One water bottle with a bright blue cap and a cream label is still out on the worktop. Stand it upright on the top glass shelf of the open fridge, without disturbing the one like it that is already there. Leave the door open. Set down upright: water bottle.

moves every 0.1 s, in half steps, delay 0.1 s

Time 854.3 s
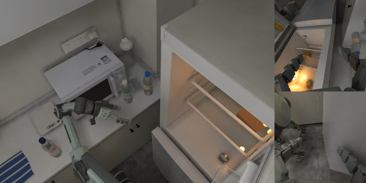C556 R547889291459562567591520537116e493858221 L462738376572568513452536580116e370760399

hold
L505504503503500503500
L515510505508502506500
L526516512513504512500
L533522516517504517500
L540528518521506518500
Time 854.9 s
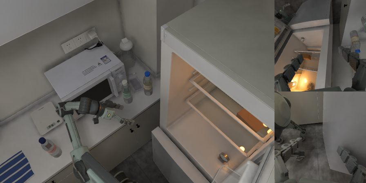C556 R547889291459562567591519538116e493858221 L467741378568572517451527583116e373758400

L544534523526508520500
L546536526528508523500
L545538527528506523500
L542538527527508522500
L538538528527508522500
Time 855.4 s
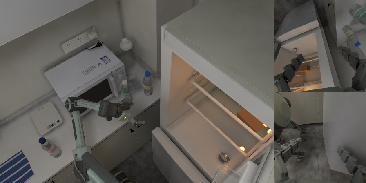C556 R547889291459562567591519538116e493858221 L479751385553579532455495589116e387753404

L535538531528508523500e539490505
L532540530527510524500e534488502
L529538530525510523500e534498505
L528538532527510522500e534502505
L523538533527512522500e525500502
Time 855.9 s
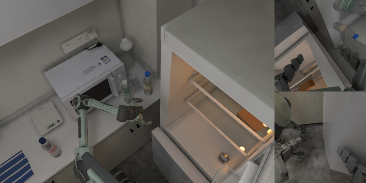C556 R547889291459562567591519538116e493858221 L488762394538579548468463587116e399750405

L521538533525512523500e514490498
L516536534525512523500e511488498
L512536535524512524500e513496499
L509536535521514524500
L508534533523514523500
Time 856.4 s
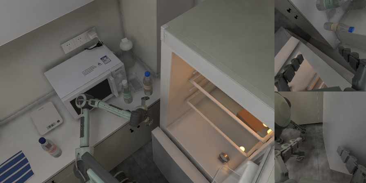C556 R547889291459562567591519538116e493858221 L493773404527573562490438578116e404749405

L505532533524514524500
L501532534522512526500
L498530534521512527500
L495528531519514528500
L492526531519512528500
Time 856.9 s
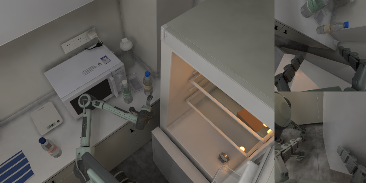C556 R547889291459562567591519538116e493859221 L494781413518565574518424562116e407751406

L489524530519512528500
L489522530519512528500
L488522529517512528500
L488520529517512528500
L487518527518512530500e499496498
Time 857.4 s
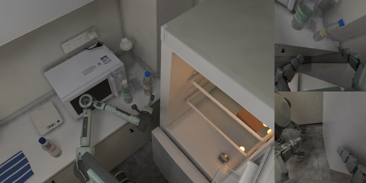C556 R547889291459562567591520538116e493859221 L491788422511555583546423544116e407753406

L488516526516510531500
L488514526516510531500
L488516526515510532500
L490514525514510531500
L491510524514510531500
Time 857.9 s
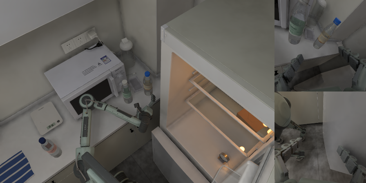C556 R547889291459562567591520538116e493859221 L487792429505543590572436527116e407753406

L493510525515510532500
L495510525513510533500
L498510525512510532500
L501508526512510532500
L504508529512512532500
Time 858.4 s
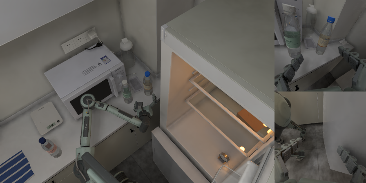C556 R547889291459562567591520538116e493859221 L486795436502532595590459512116e408753406

L506506532511512533500
L508506533511510533500
L512504535509510529500
L513504533507510526500
L511502530507506523500
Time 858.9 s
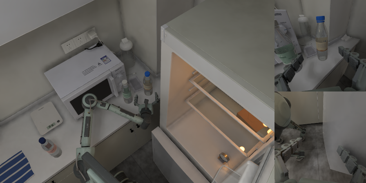C556 R547889291459562567591520538116e493859221 L488797446504524597599488499116e410751406

L510502526506504519500
L506502516504504510500
L502502506
L500500500
hold
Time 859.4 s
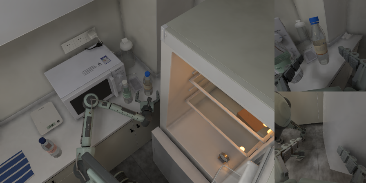C556 R547889291459562567591520538116e493859221 L490797450504520598600500496116e411751406

L500500500500500500474
L501502510
L502504527
L502506548
L504508563
L503506567
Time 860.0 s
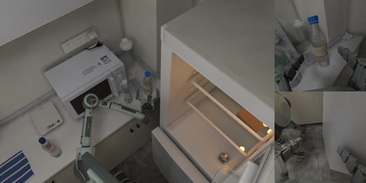C556 R547889291459562567591520538116e493859221 L491798456504520598600500496108e411751406

L503504564499502498484
L501502552
L502502538500500500500
L503500521
L501500507
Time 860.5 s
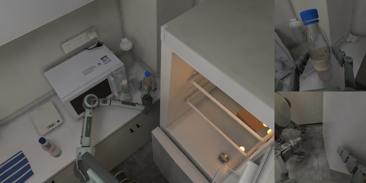C556 R547889291459562567591519538116e493859221 L491799472504521598600500496079e411754407

hold
L500500500500500500464
hold
hold
hold
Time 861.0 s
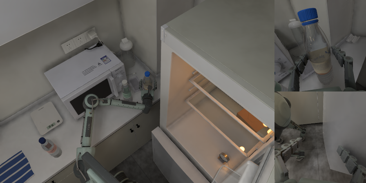C556 R547889291459562567591520538116e493859221 L491799473504521598600500496079e411754407

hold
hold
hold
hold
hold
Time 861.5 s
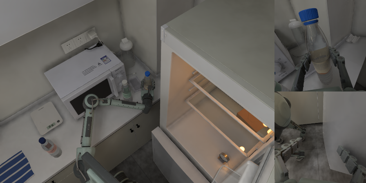C556 R547889291459562567591519538116e493859221 L491799473504521598600500496053e411754407

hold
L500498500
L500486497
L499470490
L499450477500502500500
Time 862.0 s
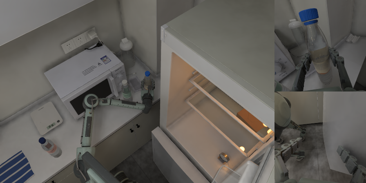C556 R547889291459562567591520538116e493859221 L491798473504521598600500496051e411753407

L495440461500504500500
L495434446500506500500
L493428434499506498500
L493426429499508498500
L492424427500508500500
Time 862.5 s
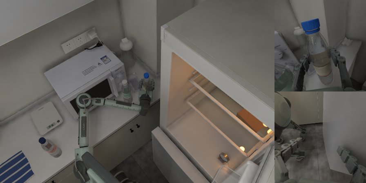C556 R547889291459562567591520538116e493859221 L490781459509522597600500490058e403748405

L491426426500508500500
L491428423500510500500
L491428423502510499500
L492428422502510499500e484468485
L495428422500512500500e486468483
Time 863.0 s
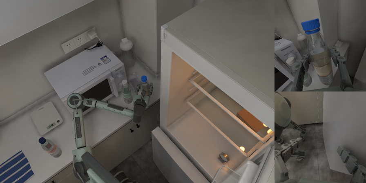C556 R547889291459562567591520538116e493859221 L488762438519522596598500481057e395742402

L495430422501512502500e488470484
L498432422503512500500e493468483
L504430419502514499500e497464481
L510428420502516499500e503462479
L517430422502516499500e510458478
